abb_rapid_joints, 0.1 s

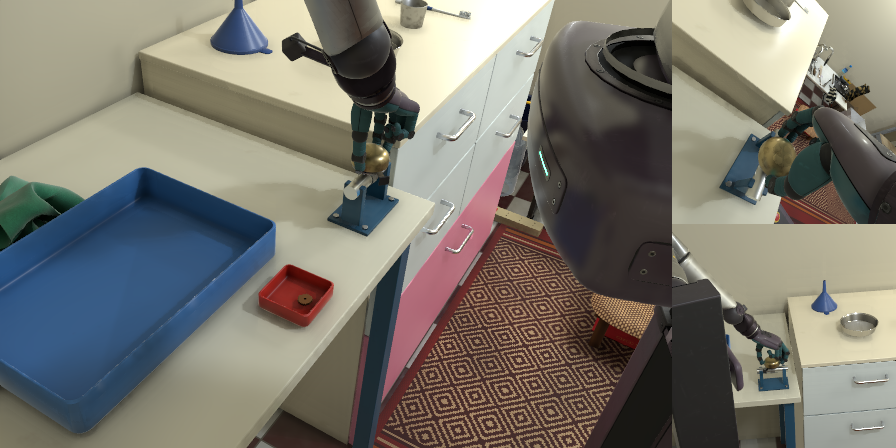R joints 5 78 -37 109 -142 1 -124, 304 -337 886, 0 0 -100, -33 -94 0, 55, tips 15 12 124, 24 82 125, 7 82 125, -10 40 66, -21 39 60. Torso joints 884. Camera 247 475 1373, 10 -79 -61, -98 -18 7
MoveAbsJ [4.9,77.6,-37.4,109.5,-142.0,1.2,-124.0], vmax, fine, tool0;
g_MoveTo 54.9;
Set_thumb [15.0,11.8,124.3];
Set_index [24.0,81.8,125.4];
Set_middle [6.6,81.8,125.3];
Set_ring [-10.1,40.5,65.8];
Set_little [-21.2,38.9,59.5];
Set_torso [883.9];

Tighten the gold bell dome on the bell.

MoveAbsJ [4.6,78.0,-37.7,109.1,-141.6,0.6,-123.6], vmax, fine, tool0;
g_MoveTo 49.8;
Set_thumb [14.8,11.1,124.3];
Set_index [23.9,76.4,125.4];
Set_middle [6.6,76.5,125.3];
Set_ring [-10.1,40.6,65.8];
Set_little [-20.9,39.2,59.2];
